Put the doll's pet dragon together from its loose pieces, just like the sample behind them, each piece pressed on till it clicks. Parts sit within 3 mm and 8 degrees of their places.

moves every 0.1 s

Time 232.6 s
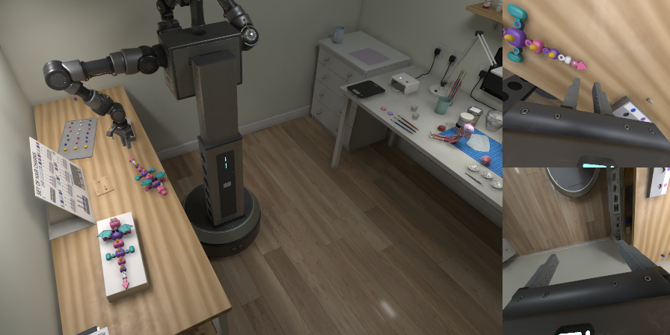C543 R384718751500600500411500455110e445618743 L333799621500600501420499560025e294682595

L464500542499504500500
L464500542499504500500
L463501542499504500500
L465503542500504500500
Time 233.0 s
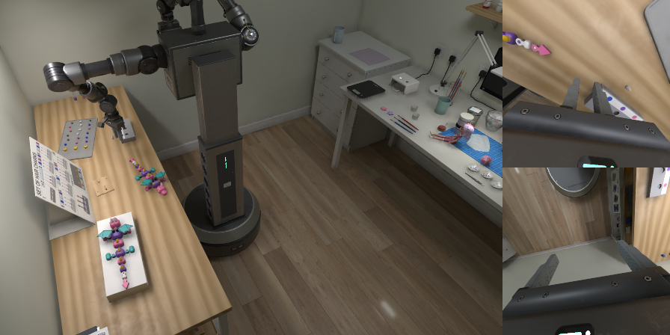C543 R384718751500600500411500455110e445618743 L320799636500600500423500564025e292687598

L465505542500504500500
L466507541499503500500
L469512538499503500500
L473517533
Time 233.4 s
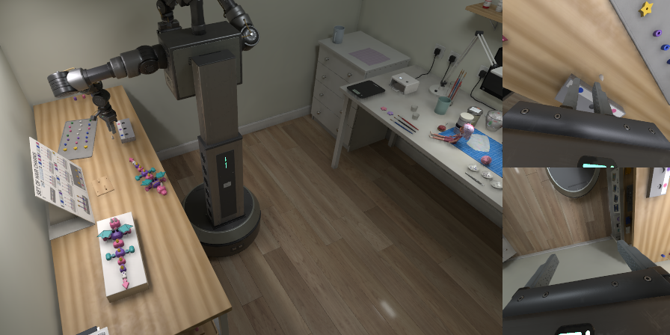C543 R384718751500600500411500455110e445618743 L303802655501600500427501568025e290700605

L482519523500502501500
L491517512
L497511503
hold
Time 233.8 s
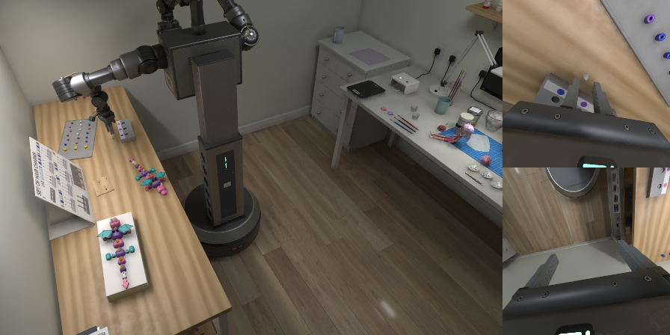C543 R384718751500600500411500455110e445618743 L298808662500600500428501569025e290708610

hold
hold
L500512501
L500524500e501511506
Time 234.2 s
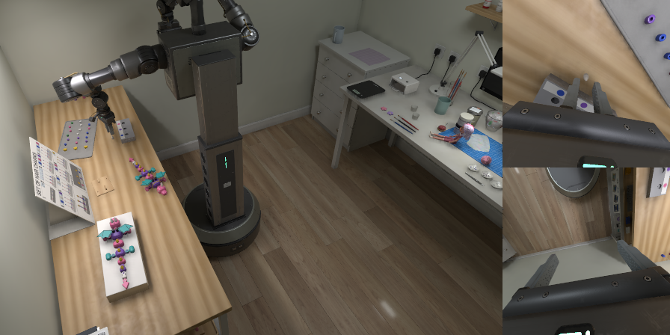C543 R384718751500600500411500455110e445618743 L298810662500600500428500569025e290709610

L501526500
L500518500
L501510499
L500503500501500500476
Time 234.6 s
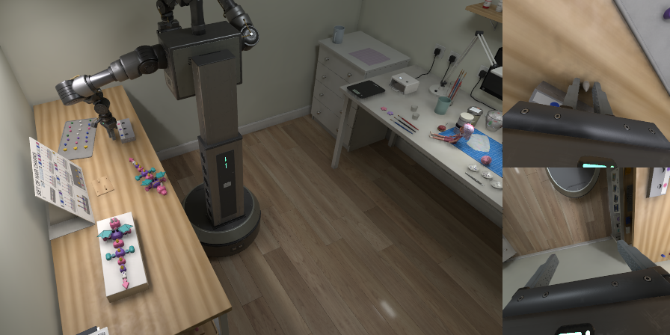C543 R384718751500600500411500455110e445618743 L298819662500600500428500569025e291713612

L500500500
L500500500500500500500
hold
L500498500
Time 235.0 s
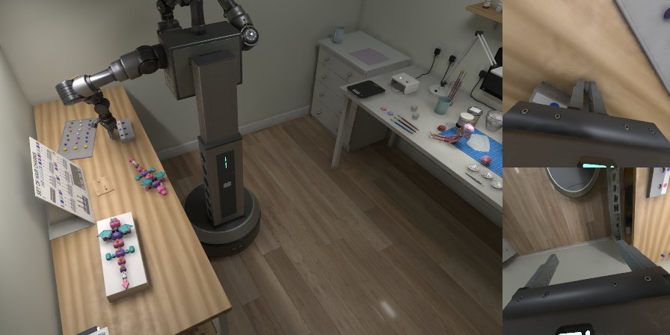C543 R384718751500600500411500455110e445618743 L298819662500600500428500569011e291713612

L501487499500501500500
L503474497500504500500
L508463491500508500500
L515459482500512500500
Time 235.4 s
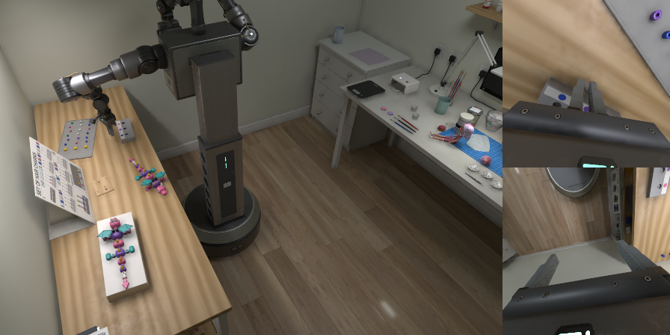C543 R384718751500600500411500455110e445618743 L300809660500600500432500573011e290707609

L524463472500515500500
L531472463499517499500
L535481458499519499500
L536488457500521499500
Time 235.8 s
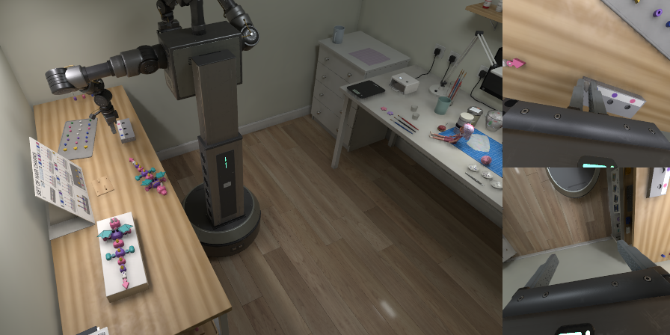C543 R384718751500600500411500455110e445618743 L311797646500600500452500587011e291691601

L537492456500522500500
L538494456500523500500
L538496456500524499500
L536497458500524499500
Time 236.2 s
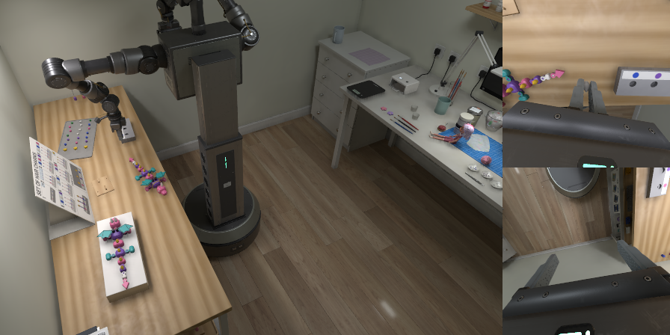C543 R384718751500600500411500455110e445618743 L325795630499600500479500598011e294679596

L524498471501517500500
L512499485501509500500
L507499492500505500500
L506500493500505500500
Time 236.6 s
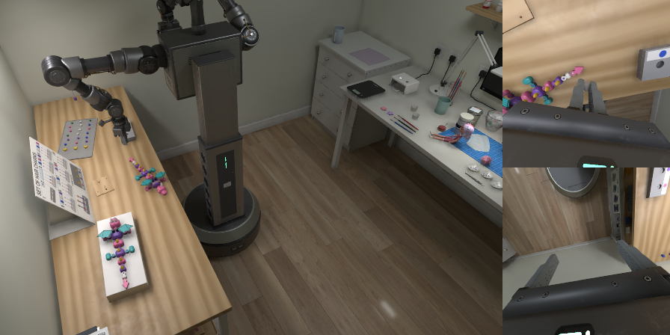C543 R385718750500600500411500455110e445618743 L334794619500600500500500600011e295677594

L507500492500505500500
L507500492500505500500
L507499492500505500500
L507499492500504500500
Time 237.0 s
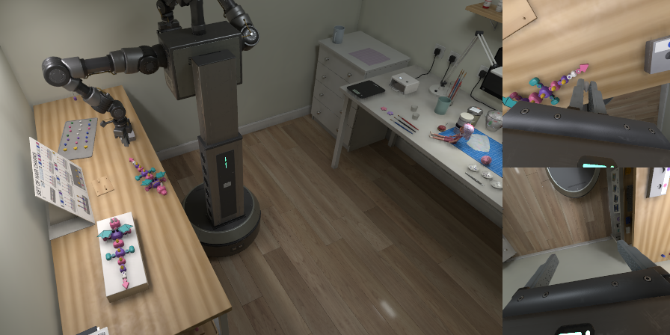C543 R384718751500600500411500455110e445618743 L337794616500600500508500600011e295677594

L505499491500504500500e506499490
L505499491500505500500e512499481
L506500492500505500500e517501474
L509500490500506500500e520501470
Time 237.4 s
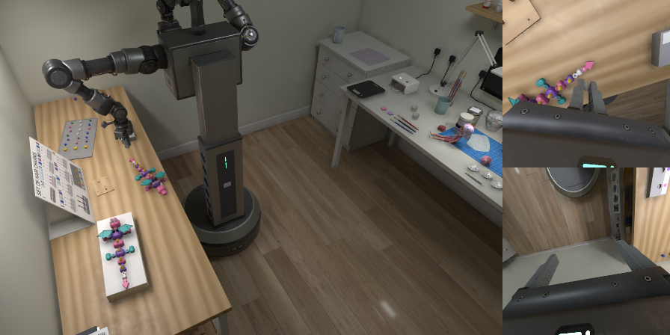C543 R384718751500600500411500455110e445618743 L339794612500600500515500599011e299677587

L511501489500506500500e522502469
L512501489501507499500e517502479
L512500489501507499500e503501496
L510500489500507499500e486507518
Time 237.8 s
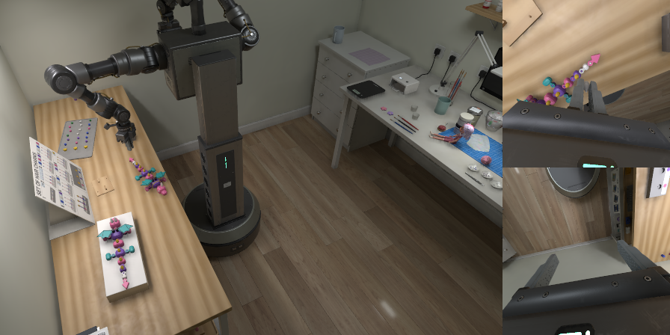C543 R385718750500600500411500455110e445618743 L344794607500600501525499597011e305677579

L509500489500507500500e479516526
L509500488500507500500e480522525
L508500488500506501500
L508501489500505501500
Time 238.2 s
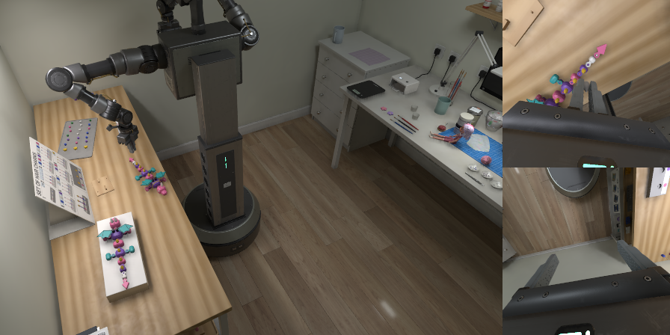C543 R384718751500600500411500455110e444618743 L347794603501600500533499594011e297685589

L507501490500505501500
L507500491500505500500
L507500492500505500500
L508500492500505501500
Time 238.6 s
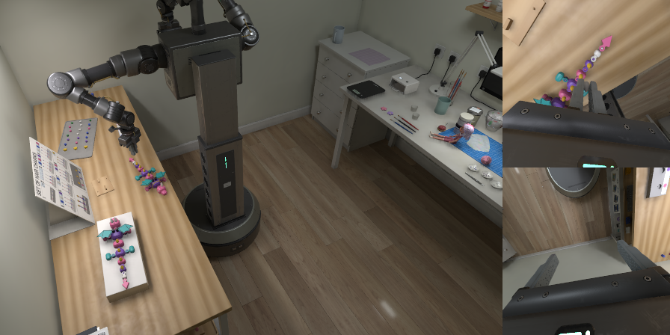C543 R384718751500600500411500455110e444618743 L351794598501600500541499591011e296693592

L508500492500505501500e504519496
L508499491500505501500e506512491
L508499490499506500500e506507492
L509499490500505500500e505511494
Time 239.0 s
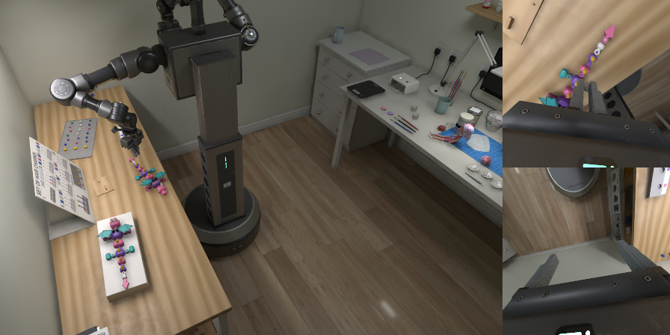C543 R384718751500600500411500455110e445618743 L354794595500600500548500588011e298700590

L516501481500510500500e512523489
L528501466500518500500e524532477
L536502457500522500500e533531468
L538503454500522501500e536523464
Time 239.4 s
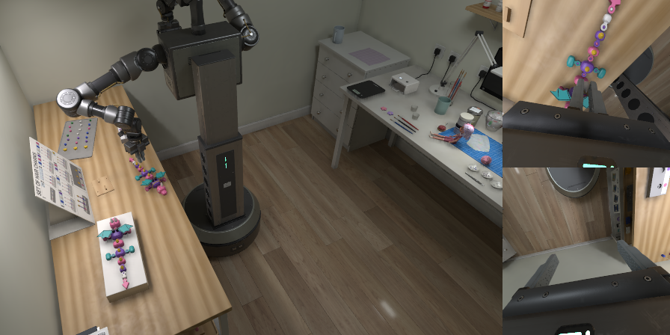C543 R384718751500600500411500455110e445619743 L364794583501600500566499575011e306711582

L538504455500520501500e538513464
L538505455499519500500e539507466
L535509459499516500500e535504471
L531513463499513500500e533507477
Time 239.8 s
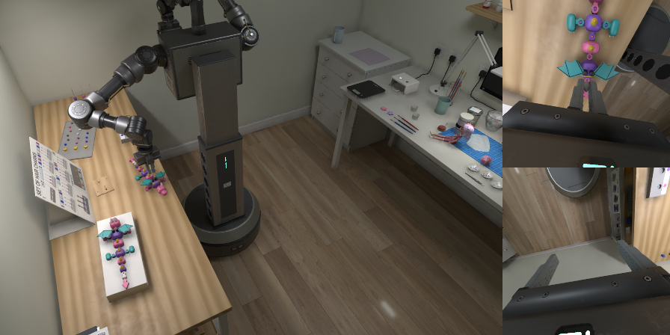C543 R385718751500600500411500455110e445618743 L380797565500600501584500555011e322715568

L523515472499510500500e525508485
L514516484500506500500e515509493
L506512493500503499500
hold
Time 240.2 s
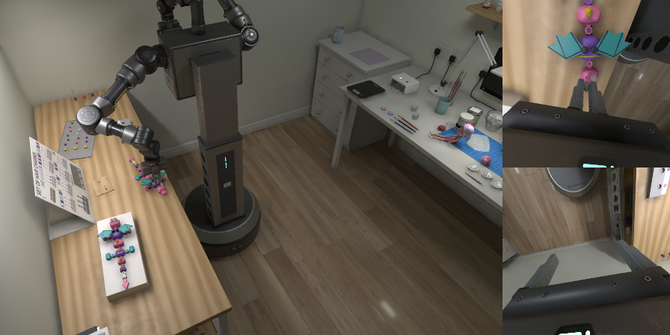C543 R385718750500600500411500455110e445619743 L386803556500600501589500546011e330718564

L500500500499500500500
hold
hold
L501500500500493500500
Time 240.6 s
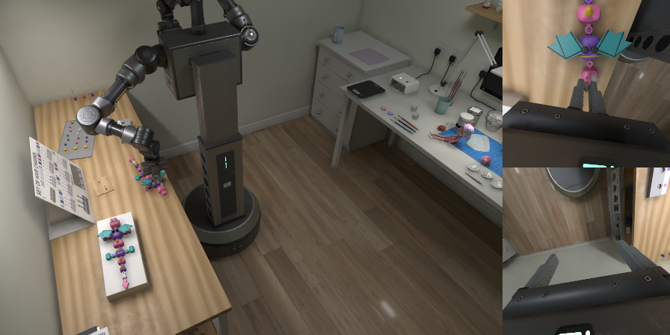C543 R384718751500600500411500455110e445618743 L386803556500600500589500546011e330718564

L500500500500483500500
L500499501500472500500
L500498500500464500500
L500498500500459500500
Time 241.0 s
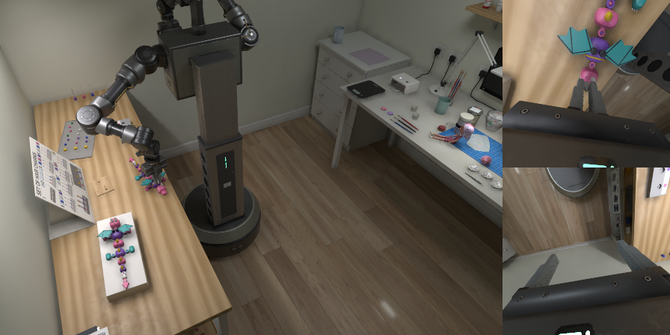C543 R384718751500600500411500455110e445618743 L386803556500600500567500574011e330717563

L500499500500455500500
L501499500500454500500e500500500
L501499500500454500500
L500500500500454500500
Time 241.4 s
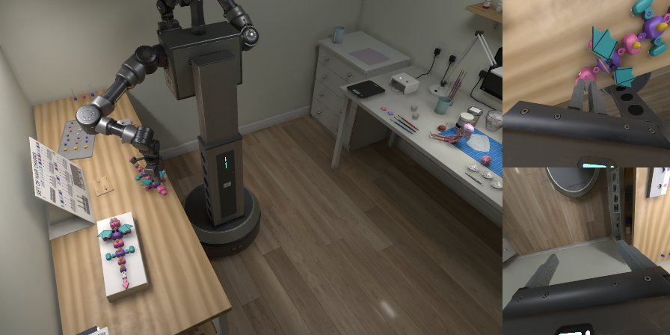C543 R384718751500600500411500455110e445618743 L386803556500600500507500600011e330717563

L500500500500454500500
L501501500500457500500
L501501500500461500500
L500500500500470500500
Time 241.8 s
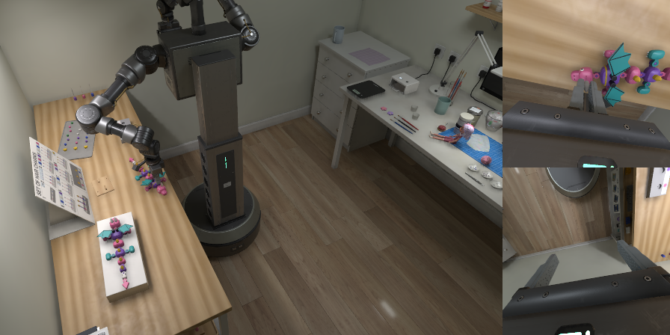C543 R384718751500600500411500455110e445618743 L387803556500600500447500585011e330715562

L500500500500480500500
L500500500500490500500
hold
hold
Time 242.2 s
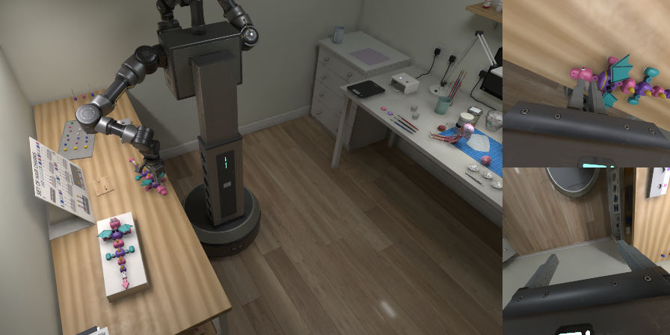C543 R384718751500600500411500455110e445618743 L386803556500600500432500574011e330715562

L500505500
L500511500e501509503
L500513500
L500511500
